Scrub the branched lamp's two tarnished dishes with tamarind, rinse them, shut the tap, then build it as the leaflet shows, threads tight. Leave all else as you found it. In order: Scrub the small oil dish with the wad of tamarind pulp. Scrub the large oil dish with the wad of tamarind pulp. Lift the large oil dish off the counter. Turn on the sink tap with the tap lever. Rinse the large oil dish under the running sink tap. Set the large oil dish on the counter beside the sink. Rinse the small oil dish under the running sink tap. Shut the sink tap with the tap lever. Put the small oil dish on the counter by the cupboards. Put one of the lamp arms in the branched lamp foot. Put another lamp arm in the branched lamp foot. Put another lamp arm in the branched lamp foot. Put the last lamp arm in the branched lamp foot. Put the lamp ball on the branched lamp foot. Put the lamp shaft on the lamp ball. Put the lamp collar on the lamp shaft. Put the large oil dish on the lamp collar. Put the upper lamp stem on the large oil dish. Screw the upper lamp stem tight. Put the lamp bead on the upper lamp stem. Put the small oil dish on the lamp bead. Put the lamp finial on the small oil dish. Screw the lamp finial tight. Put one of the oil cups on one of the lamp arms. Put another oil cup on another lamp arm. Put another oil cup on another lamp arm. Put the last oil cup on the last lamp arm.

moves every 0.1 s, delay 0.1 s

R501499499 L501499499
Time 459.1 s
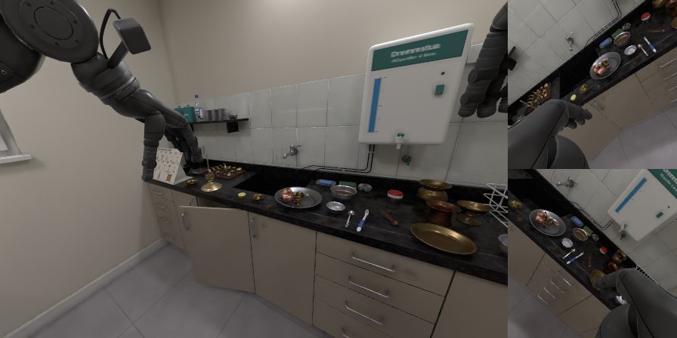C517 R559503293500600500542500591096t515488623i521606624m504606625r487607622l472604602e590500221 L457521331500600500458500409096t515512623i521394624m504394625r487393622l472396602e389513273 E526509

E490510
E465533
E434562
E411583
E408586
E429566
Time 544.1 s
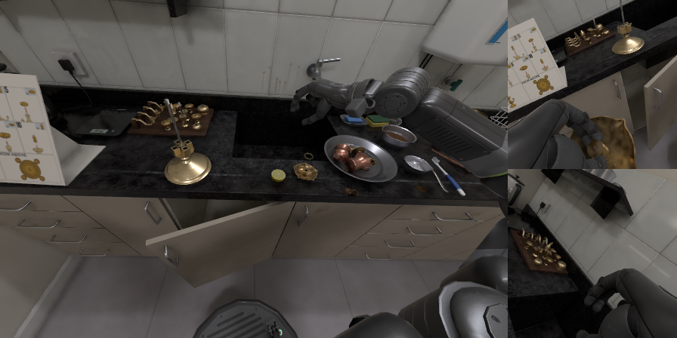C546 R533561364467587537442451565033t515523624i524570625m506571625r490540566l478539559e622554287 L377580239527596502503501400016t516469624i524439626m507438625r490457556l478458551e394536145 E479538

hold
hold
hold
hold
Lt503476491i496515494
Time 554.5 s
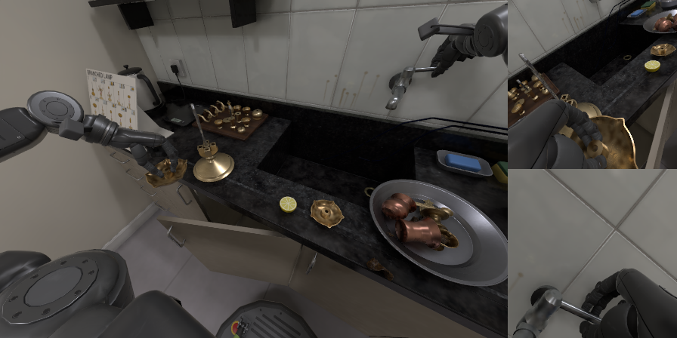C546 R615546377525587543543450575008t516536624i525558626m507559625r490540566l478539559e593542263 L430580329518596479425500434016t516469624i524439625m507438625r490457556l478458551e368535255 E530538

Rt500501500i499499500
Rt500507497i498495498m500496498r500500499
Rt502515494i498490497m499492497r500500497l501500497
Rt502520491i498488495m499490495
Rt502519493r500500497
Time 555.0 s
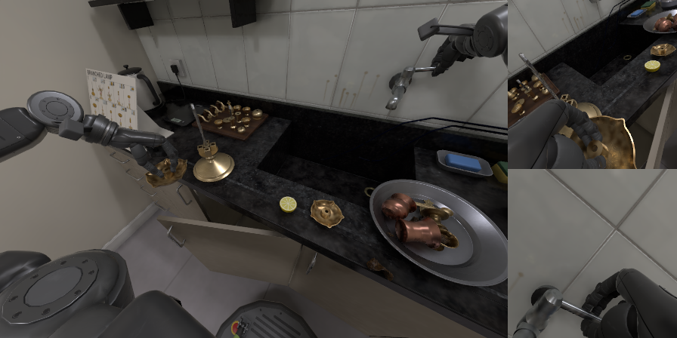C546 R615546377524587543543450575004t515539623i523557625m506557625r491540564l479539557e593542262 L430580329518596479425500434016t515469624i524439625m507438625r490457556l478458551e368535255 E530538

Rr500500497l501500498
Rl500500498
Rt502518493r499500497l500500498
Rr499500497l500500498
hold
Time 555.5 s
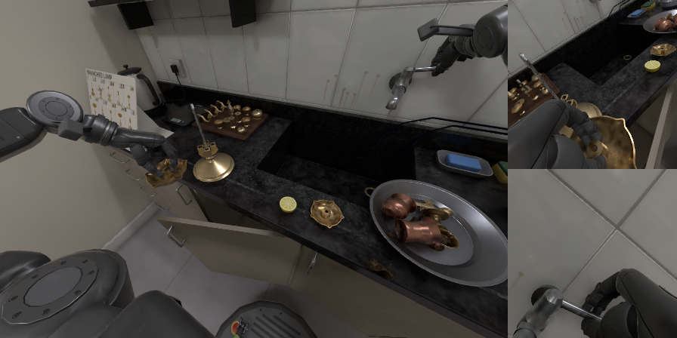C546 R615546377525587543543450575003t515539624i524557625m506557624r490540560l479539554e593543262 L430580329518596479425500434016t515469624i524439625m507438625r490457556l478458551e368535254 E530538

Rm500492497r500501498l500501498
R498496496500503499500
R496495494500506499500
R494495492500508500500r500501499l500501499
R494495491501508500500
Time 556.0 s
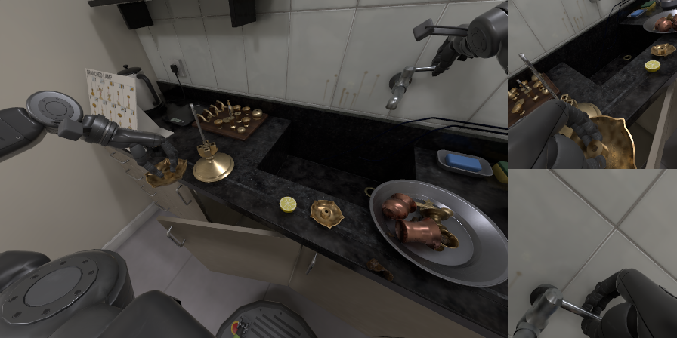C546 R614546376528587541547450573003t515539624i524557625m507557625r490541557l478541552e592542262 L430580328518596479425500434016t515469624i524439625m507438625r490457556l478458551e368535254 E530538

R493495491501509500500
R493495492500509500500m499492496r500501499l500501499
R492494492500509500500
R492495493500508500500
R492495493501508499500
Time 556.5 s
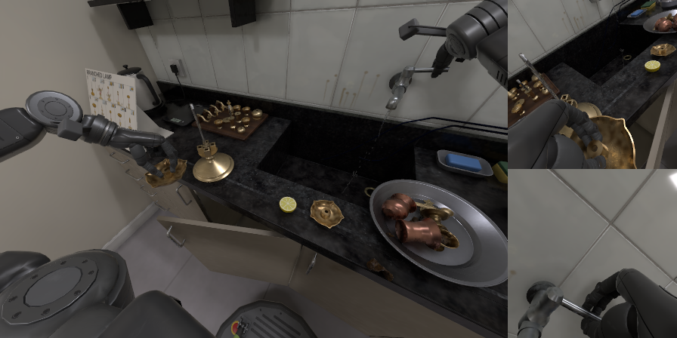C546 R612546373533587537558450565003t516539624i524558625m507557625r490542556l478542551e590542263 L430580328518596479425500434016t515469624i524439625m507438625r490457556l478458551e368535254 E530538

R491494493501508500500
R491494494500508500500e489492505
R491494494500508500500
R491494494500508499500
R491494494501507500500t500513495i498490497m499495497r500501500
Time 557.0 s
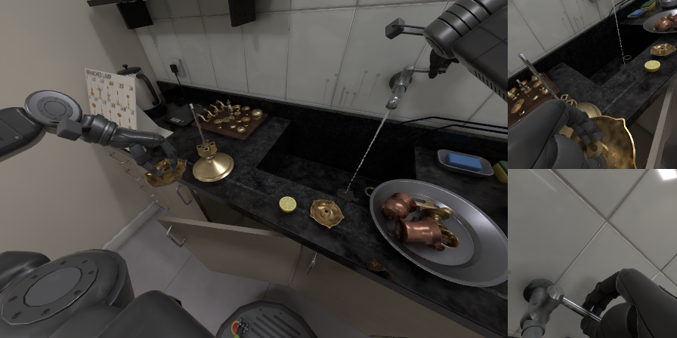C546 R610546371538587532566450556003t516539624i524559625m506556624r490542556l478542551e586539265 L430580328518596479425500434016t515469624i524439625m507438625r490457556l478458551e367535254 E530538

R493494496t500504498i499496499m500498499
Rt500499500i500500499m500501500r500499500
Rt500499500i500501499m500501500r500499500
Rt500499500i500501500m500502500
R498498498t500499500i500501500m500502500
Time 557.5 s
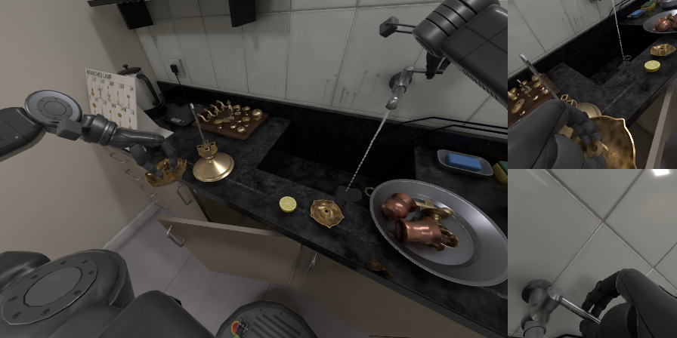C546 R608545371540586532568449553010t516536624i524562626m506560625r490542556l478542551e585539267 L430580328518596480425500434016t515469624i524439625m507438625r490457556l478458551e368535254 E530538

Rt500495500i500504500m500504499r500500501l500499501
Rt499488500i500511499m500511499r500498503
Rt499488500i500512499m500513499r500499506l501498505
Rt499491500i500506500m500507500l501499503
Rr500500503l501499506
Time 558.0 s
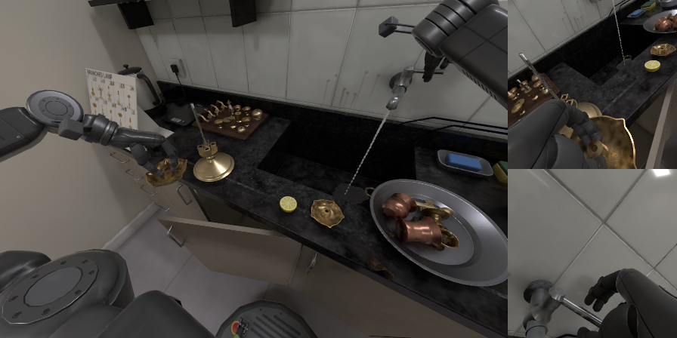C546 R608545371539586531568450553034t515524624i524573625m506573624r490541561l478540555e585539267 L430580329518596479425500434016t515469624i524439625m507438625r490457556l478458551e368535255 E530538

Ri500498500m500499501r500500502
Rr500500502l500499504
hold
Rr500500502
hold
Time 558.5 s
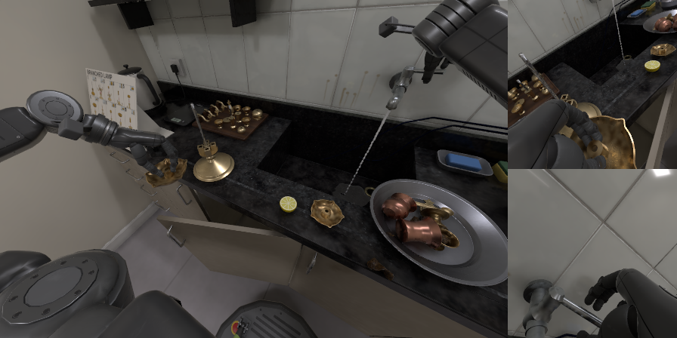C546 R608545371539586531568450553034t515523624i524571625m506572625r490541564l478539559e585539267 L430580329518596479425500434016t515469624i524439625m507438625r490457556l478458551e368535255 E530538

Rr500500502
hold
hold
hold
Lt504476491i497514495m499512494
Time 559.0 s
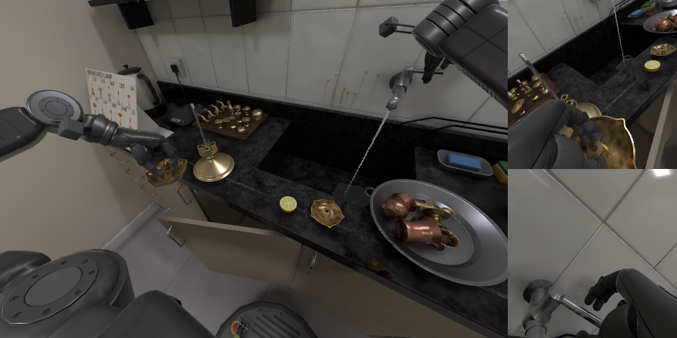C546 R608545371539586531568450553034t515523624i524571625m506572625r490540566l478539559e585539267 L430580329518596479425500434016t515469624i524439625m507438625r490457556l478458551e368535255 E530538

hold
hold
hold
hold
hold
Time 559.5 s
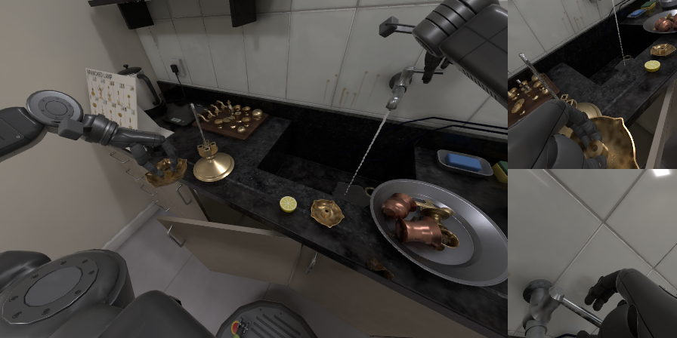C546 R608545371540586531568450553034t515523624i524571625m506572625r490540566l478539559e585539267 L430580329518596480425500434016t516469624i523439625m506438625r490457556l478458551e368535255 E530538

hold
hold
hold
hold
hold
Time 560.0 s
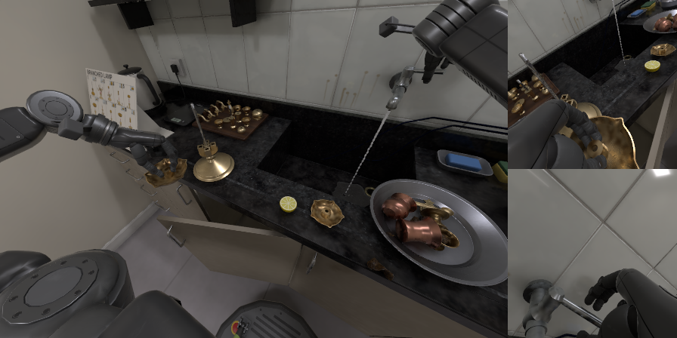C546 R608545371540586531568450553034t515523624i524571625m506572625r490540566l478539559e585539267 L430580329518596480425500434016t516469624i523439625m506438625r490457556l478458551e368535255 E530538

R497491495 L514499502499498499500t502476491
R493482492 L528501506498495498500
R490473490 L545503509497492497500
R491470491 L552504511497490497500
R493464493 L557504512497489496500
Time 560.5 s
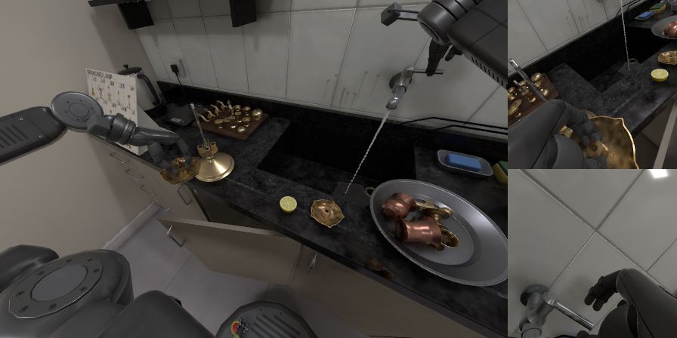C546 R605537368539586532568449553034t515523624i524571625m506572625r490540566l478539559e585535266 L445582332523595478431500427016t516469624i523439625m506438625r490457556l478458551e369535265 E530538

R497463496 L557504513497489496500
R499467498 L558504513497489495500
R500476498 L558504513497489495500t501476491
R500486498 L558504513498489495500
L558503513498489495500
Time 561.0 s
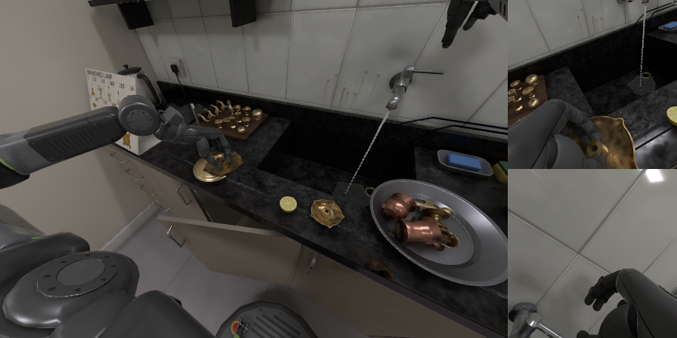C546 R604524367539586531568450553034t515523624i524571625m506572625r490540566l478539559e578527267 L473585339534591477445499416016t515469624i523439625m506438625r490457556l478458551e376547290 E530538

L558503513498489495500
R501499498 L558503513498489495500e549560551
L559503513499489495500e554547545
L558503513499489495500
L558504512499489495500
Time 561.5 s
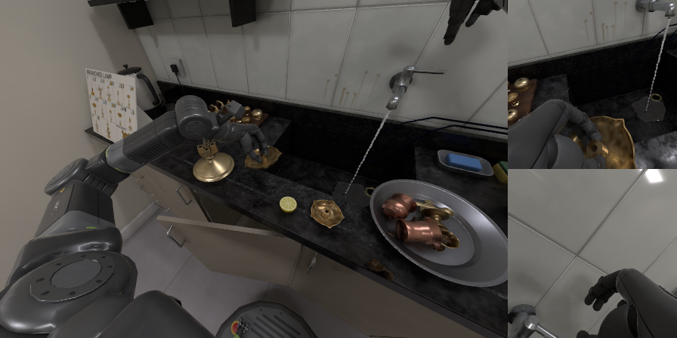C546 R604523367539586531568450553034t515523624i524571625m506572625r490540566l478539559e578527267 L501587346545587481461500408016t514469624i523439625m506438625r490457556l478458551e398574313 E530538

L557505512499489495500
L557505512499489495500
L557504512499489495500
L558504512499489495500
L558505512499489495500
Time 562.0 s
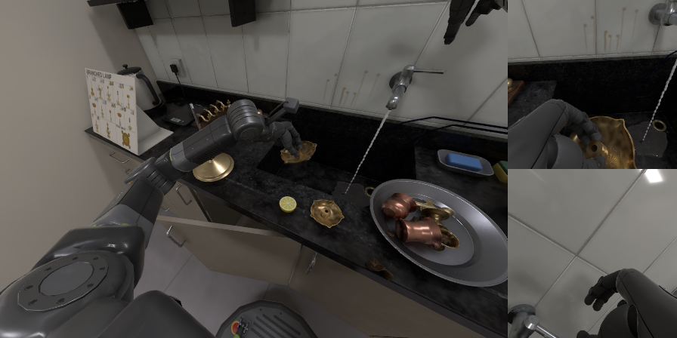C546 R604523367540586531568450553034t515523624i524571625m506572625r490540566l478539559e578527267 L529590354555582487478500402016t514469624i523439625m506438625r490457556l478458551e426585324 E530538

L557505512500489495500
L557505512500489495500e556507503
L557504512501489495500e555503500
L555503511501490495500
L548502508501492496500
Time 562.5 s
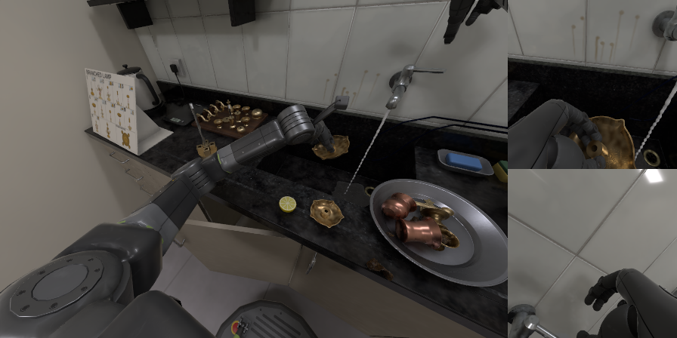C546 R603523367540586531568450553034t515523624i524571625m506572625r490540566l478539559e577527266 L557593361563577497496500400016t514469624i523439625m506438625r490457556l478458551e453589325 E530538

L539501505501495497500
L533500502
L529499501
L527498499
L523498499
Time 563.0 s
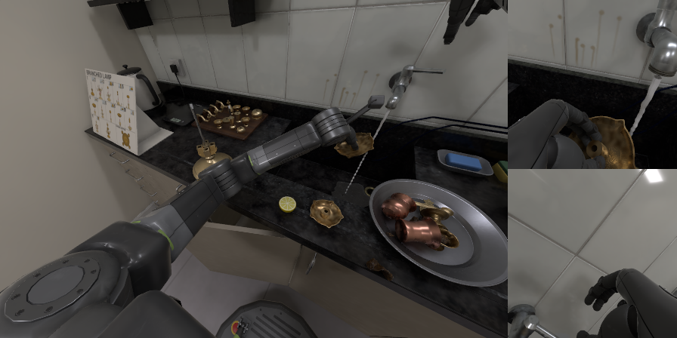C546 R603523367539586531568450553034t515523624i524571625m506572625r490540566l478539559e577527267 L573594363565576500500500400016t514469624i523439625m506438625r490457556l478458551e469587323 E530538

L514497499
L506497499
hold
hold
hold
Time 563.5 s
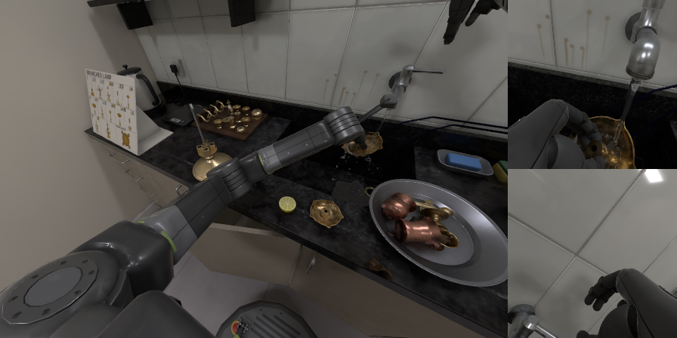C546 R603523367539586531568450553034t515523624i524571625m506572625r490540566l478539559e577527267 L577594362565576500500500400016t514469624i523439625m506438625r490457556l478458551e473586322 E530538

hold
hold
R499499498 L498497498
hold
hold
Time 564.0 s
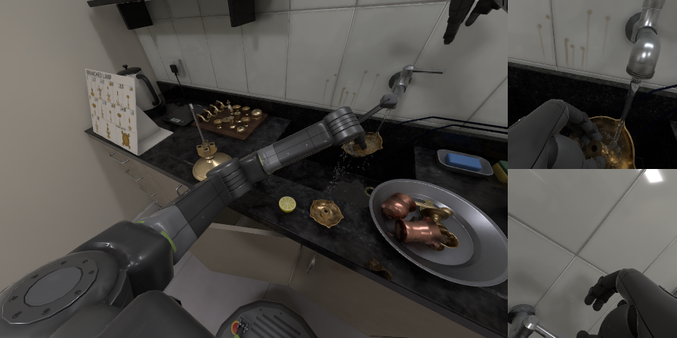C546 R603523367539586531568450553034t515523624i524571625m506572625r490540566l478539559e577527267 L577594362565576501500500400016t514469624i523439625m506438625r490457556l478458551e473586322 E530538

hold
hold
hold
hold
L500498497499499500500
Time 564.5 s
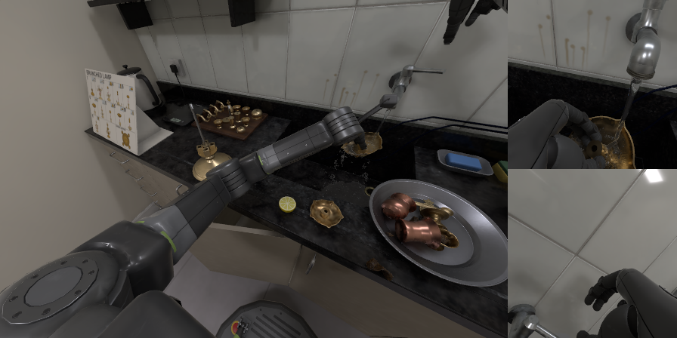C546 R603523367539586531568450553034t515523624i524571625m506572625r490540566l478539559e577527267 L577594362565576500500500400016t514469624i523439625m506438625r490457556l478458551e473586322 E530538

L501498494
L502498492e502498500
L502498492
L500497497
L498498502t504474490i499514495m500512495
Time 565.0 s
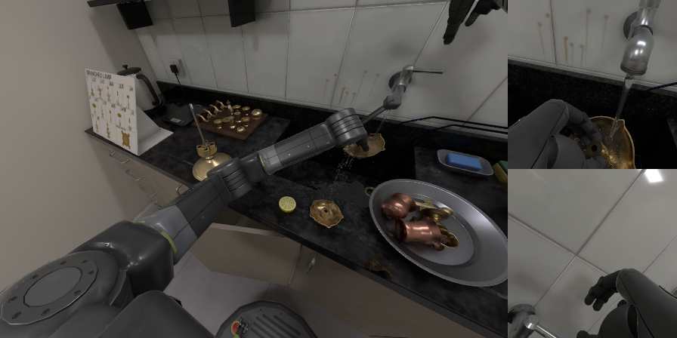C546 R603523367539586531568450553034t515523624i524571625m506572625r490540566l478539559e577527267 L578594360565576500501500400016t514469624i523439625m506438625r490457556l478458551e473586322 E530538

L497498507
L498499508
L499498507
L500497506
L501497506
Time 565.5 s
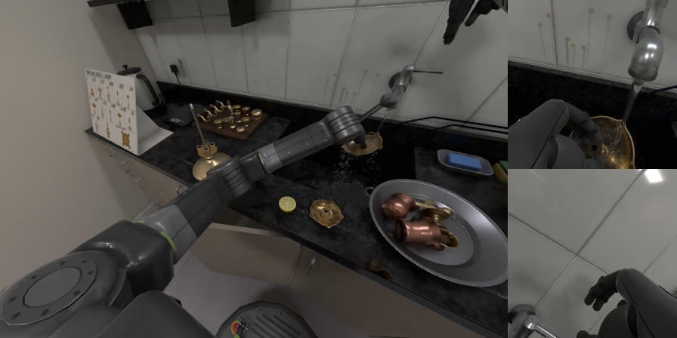C546 R603523367539586531568450553034t515523624i524571625m506572625r490540566l478539559e577527267 L577594364565576500501499400015t514469624i525440625m506438625r490457556l478458551e473585322 E530538

L501497506
L500498501
L498498496
L498498491
L498498491
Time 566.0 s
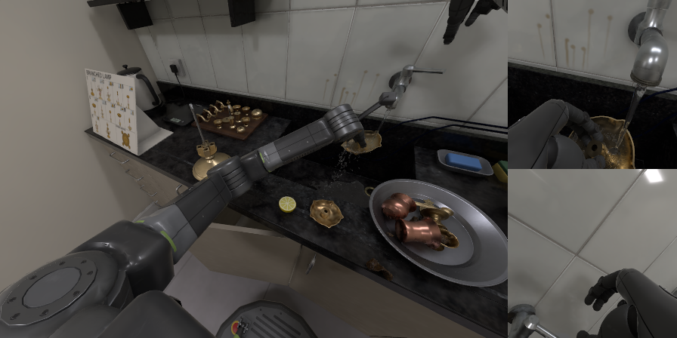C546 R603523367539586531568450553034t515523624i524571625m506572625r490540566l478539559e577527266 L577594364565576500501500400015t514469624i525440625m506438625r490457556l478458551e473585322 E530538

L499498491
L500498491
L501498491
L501497492
L500498497
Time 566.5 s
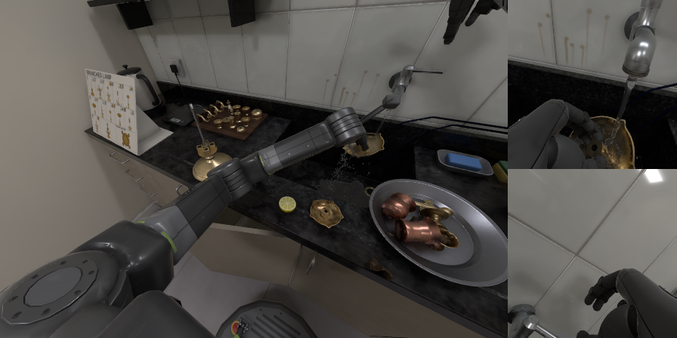C546 R603523367539586531568450553034t515523624i524571625m506572625r490540566l478539559e577527267 L578594360565576500501500400015t514469624i525440625m506438625r490457556l478458551e473586322 E530538

L498498502
L497499506
L497499507
hold
L499498501
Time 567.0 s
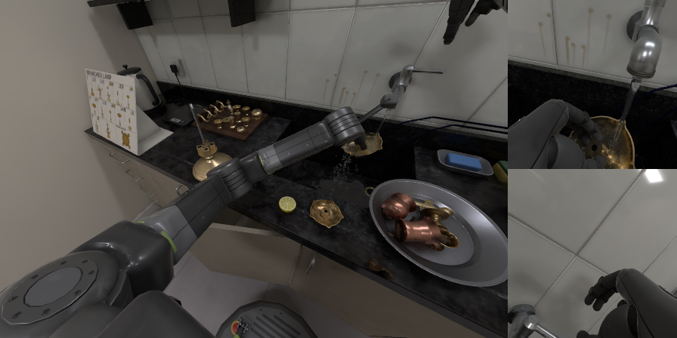C546 R603523367539586531568450553034t515523624i524571625m506572625r490540566l478539559e577527266 L577595362565576500501499400015t514469624i525440625m506438625r490457556l478458551e473586322 E530538

L499497499
hold
hold
hold
hold
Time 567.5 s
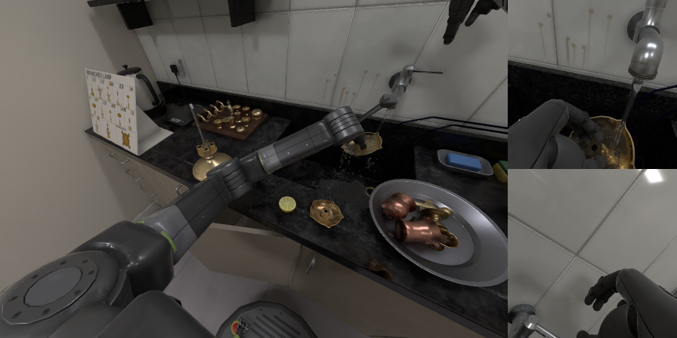C546 R603523367539586531568450553034t515523624i524571625m506572625r490540566l478539559e577527267 L577594363565576500501499400015t514469624i525440625m506438625r490457556l478458551e473586322 E530538

hold
hold
hold
hold
hold
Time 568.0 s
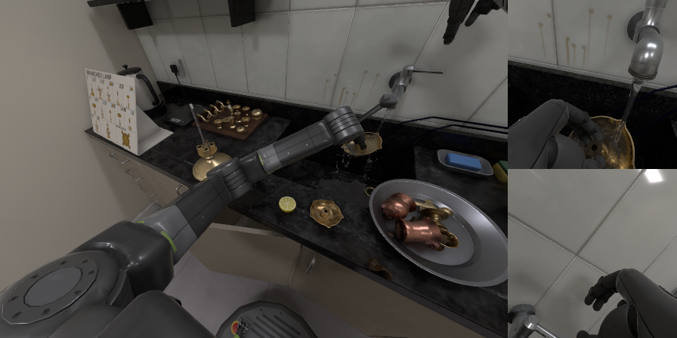C546 R603523367539586531568450553034t515523624i524571625m506572625r490540566l478539559e577527267 L577594363565576500501499400015t514469624i525440625m506438625r490457556l478458551e473586322 E530538

hold
hold
hold
hold
hold
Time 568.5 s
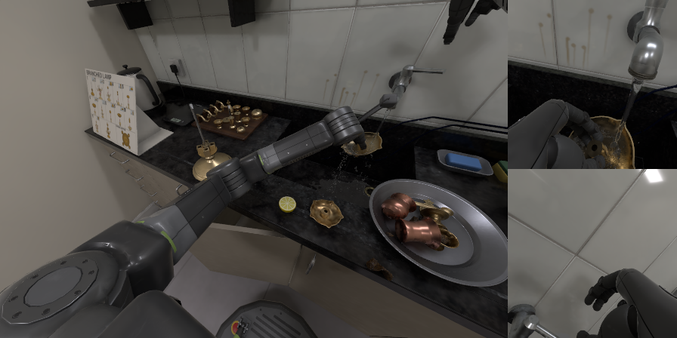C546 R603523367539586531568450553034t515523624i524571625m506572625r490540566l478539559e577527267 L577594363565576500501499400015t514469624i525440625m506438625r490457556l478458551e473586322 E530538

hold
hold
hold
hold
hold
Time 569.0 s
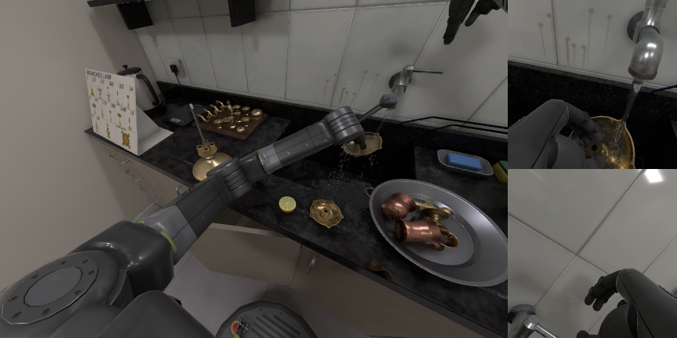C546 R603523367539586531568450553034t515523624i524571625m506572625r490540566l478539559e577527267 L577594363565576500501499400015t514469624i525440625m506438625r490457556l478458551e473586322 E530538

hold
hold
hold
hold
hold
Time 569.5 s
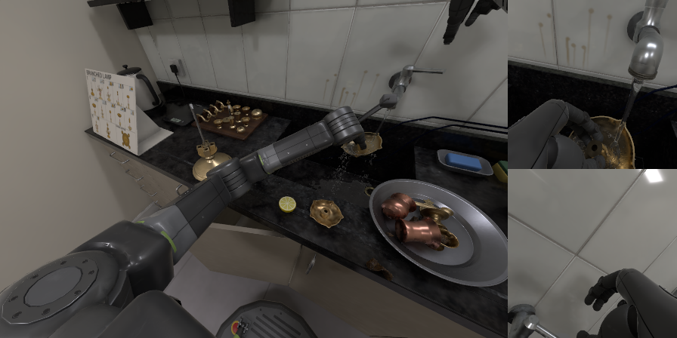C546 R603523367539586531568450553034t515523624i524571625m506572625r490540566l478539559e577527267 L577594363565576500501499400015t514469624i525440625m506438625r490457556l478458551e473586322 E530538

hold
hold
hold
hold
hold
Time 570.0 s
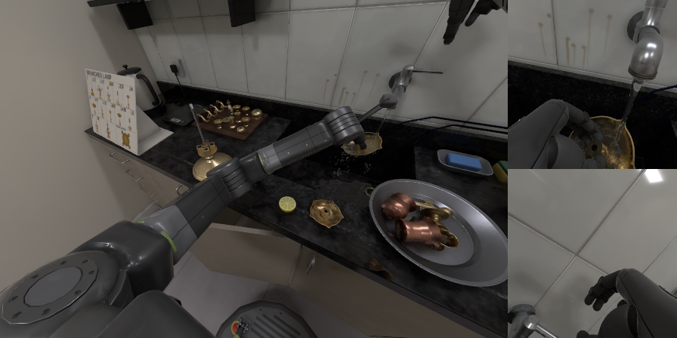C546 R603523367539586531568450553034t515523624i524571625m506572625r490540566l478539559e577527267 L577594363565576500501499400015t514469624i525440625m506438625r490457556l478458551e473586322 E530538

hold
hold
hold
hold
hold
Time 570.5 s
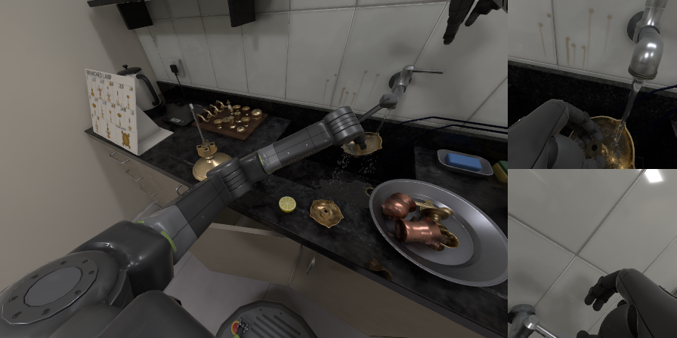C546 R603523367539586531568450553034t515523624i524571625m506572625r490540566l478539559e577527267 L577594363565576500501499400015t514469624i525440625m506438625r490457556l478458551e473586322 E530538

hold
hold
hold
hold
hold
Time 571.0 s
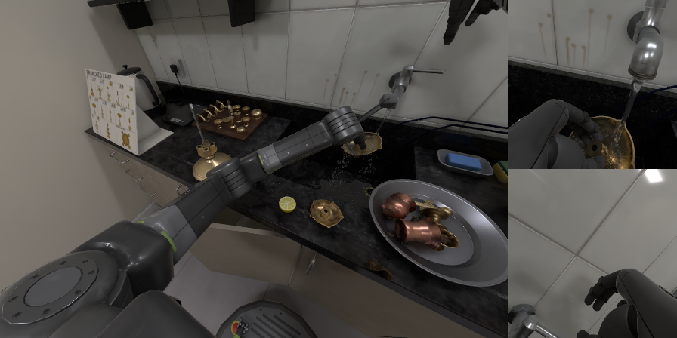C546 R603523367539586531568450553034t515523624i524571625m506572625r490540566l478539559e577527267 L577594363565576500501499400015t514469624i525440625m506438625r490457556l478458551e473586322 E530538

hold
hold
hold
hold
hold
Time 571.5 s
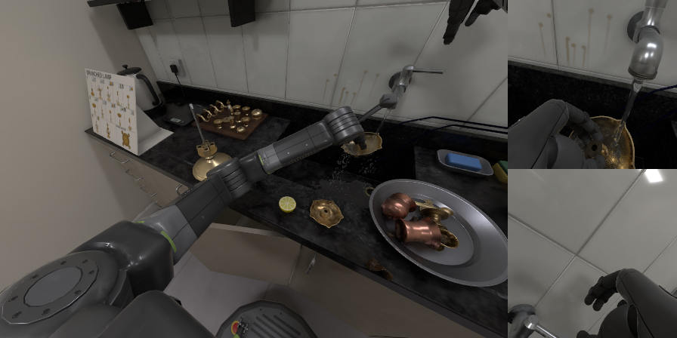C546 R603523367539586531568450553034t515523624i524571625m506572625r490540566l478539559e577527267 L577594363565576500501499400015t514469624i525440625m506438625r490457556l478458551e473586322 E530538

hold
hold
hold
hold
hold
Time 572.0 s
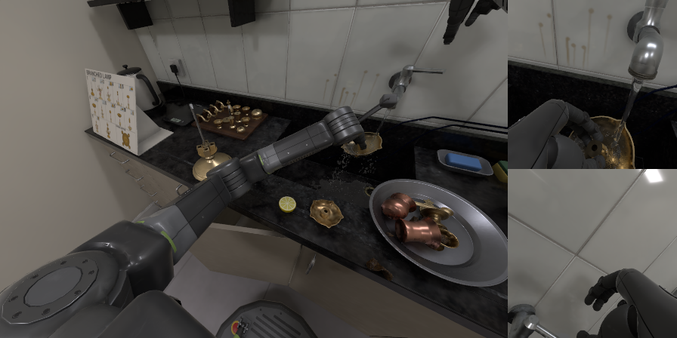C546 R603523367539586531568450553034t515523624i524571625m506572625r490540566l478539559e577527267 L577594363565576500501499400015t514469624i525440625m506438625r490457556l478458551e473586322 E530538

hold
hold
hold
hold
hold
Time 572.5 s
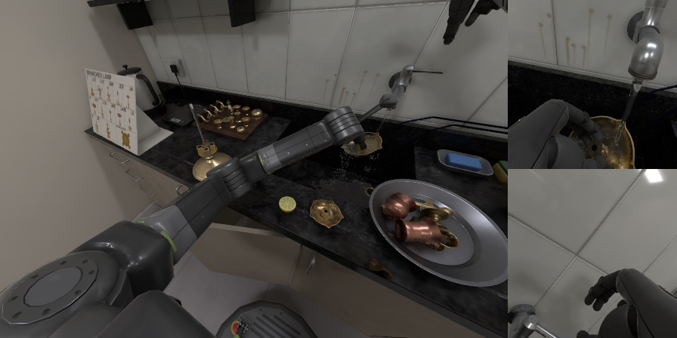C546 R603523367539586531568450553034t515523624i524571625m506572625r490540566l478539559e577527267 L577594363565576500501499400015t514469624i525440625m506438625r490457556l478458551e473586322 E530538

hold
hold
hold
hold
hold
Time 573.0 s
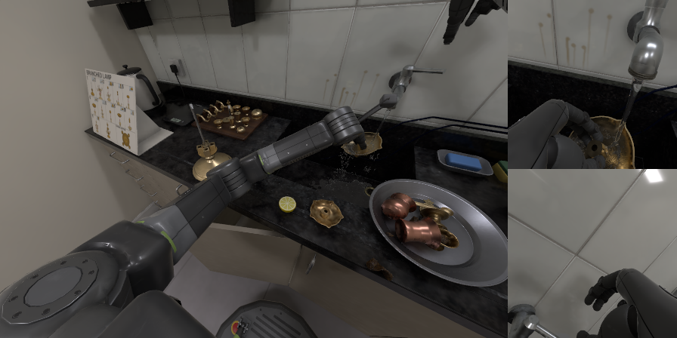C546 R603523367539586531568450553034t515523624i524571625m506572625r490540566l478539559e577527267 L577594363565576500501499400015t514469624i525440625m506438625r490457556l478458551e473586322 E530538

hold
hold
hold
hold
hold
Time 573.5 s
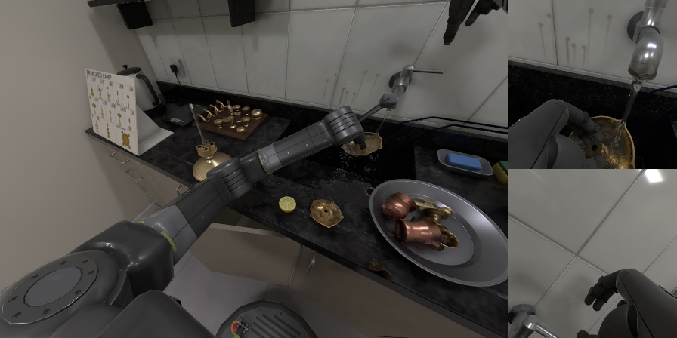C546 R603523367539586531568450553034t515523624i524571625m506572625r490540566l478539559e577527267 L577594363565576500501499400015t514469624i525440625m506438625r490457556l478458551e473586322 E530538

hold
hold
hold
hold
hold
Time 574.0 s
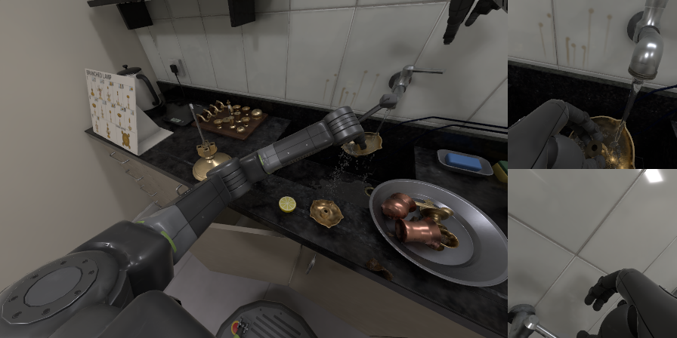C546 R603523367539586531568450553034t515523624i524571625m506572625r490540566l478539559e577527267 L577594363565576500501499400015t514469624i525440625m506438625r490457556l478458551e473586322 E530538

L486498499
L473498499501500499500e474505506
L467498500
L473498500
L483498499500501500500
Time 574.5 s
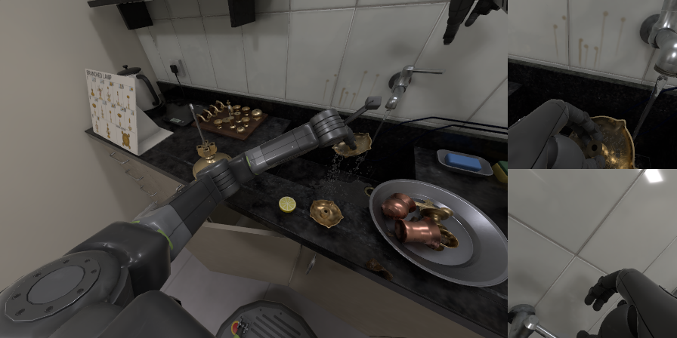C546 R603523367540586531568450553034t515523624i524571625m506572625r490540566l478539559e578527267 L567594363566575501501500400015t514469624i525440625m506438625r490457556l478458551e463589324 E530538

L490498499
R500499498 L494497499
L493499499
L495497499500500503500
L497496498500500506500
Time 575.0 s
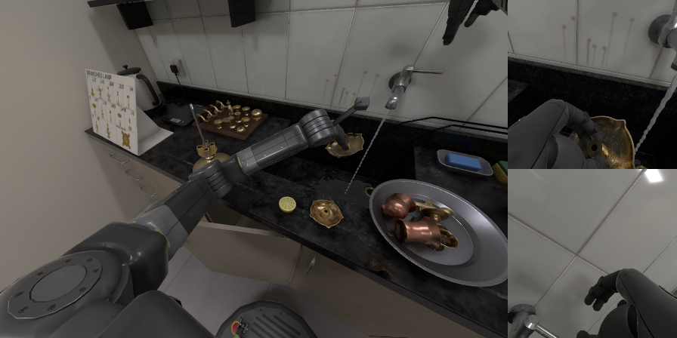C546 R603524367539586531568450553034t515523624i524571625m506572625r490540566l478539559e577527267 L563595363565576501500500400015t514469624i525440625m506438625r490457556l478458551e460589324 E530538

L500494499500500512500
L501493499500500516500
L501492499500500519500
L500492498500500520500
L494493495501502520500
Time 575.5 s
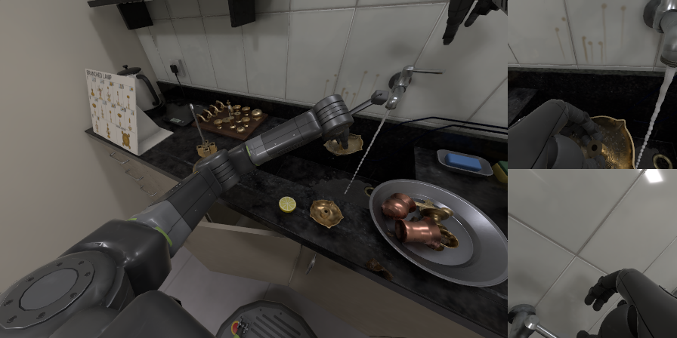C546 R603524367539586531568450553034t515523624i524571625m506572625r490540566l478539559e577527267 L562593363543590500500500400015t514469624i525440625m506438625r490457556l478458551e468579326 E530538

L484494492501506517500
L467499487501511511500e474497508
L452503483501515505500e450508510
L444505480500518501500e436514507
L443505479500519500500e433514502
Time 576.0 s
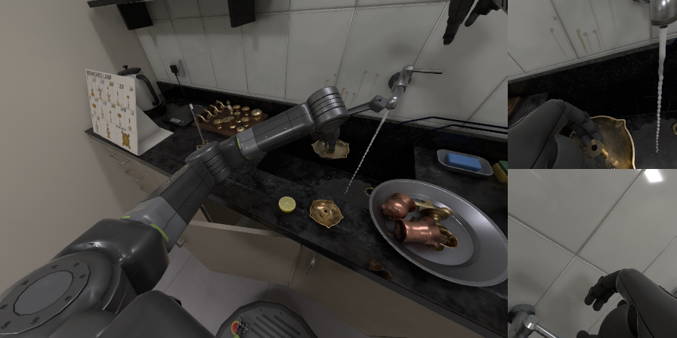C546 R603523367539586531568450553034t515523624i524571625m506572625r490540566l478539559e577527267 L546594356527596496482501402015t514469624i525440625m506438625r490457556l478458551e455579329 E530538

L444504479499519500500e433510497
L444505478499519500500e432507492
L445504478499518500500e432503488
L445504478500518500500e431498483
L444504478500519500500
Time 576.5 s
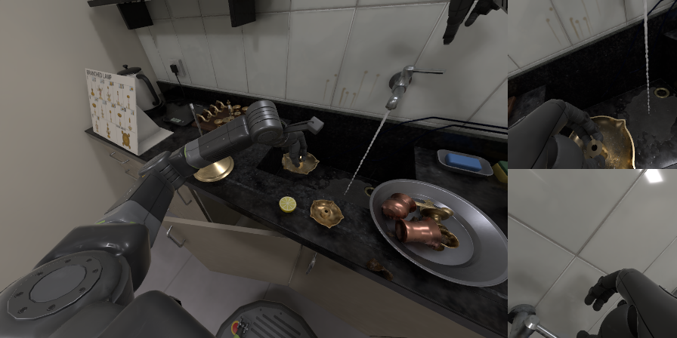C546 R603523367539586531568450553034t515523624i524571625m506572625r490540566l478539559e577527267 L519597345524596487453500412015t514469624i525440625m506438625r490457556l478458551e422581324 E530538

L446504479500519500500
L449505480499517500500
L456506482499515500500
L469510487500511499500
L483513492500506499500
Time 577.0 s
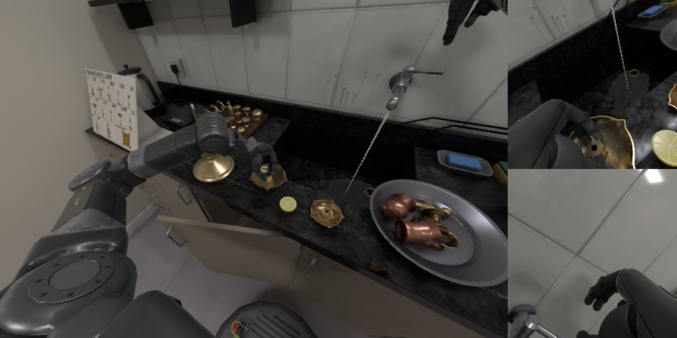C546 R604523367540586531568450553034t515523624i524571625m506572625r490540566l478539559e578527267 L497601337520596482431501427015t514469624i525440625m506438625r490457556l478458551e395574311 E530538

L494516496
L498516498t502481494i497510497m500510496
L500511499t501493498i499503499m500503499
Lt500501500i500499500m500499500
Lt500501500
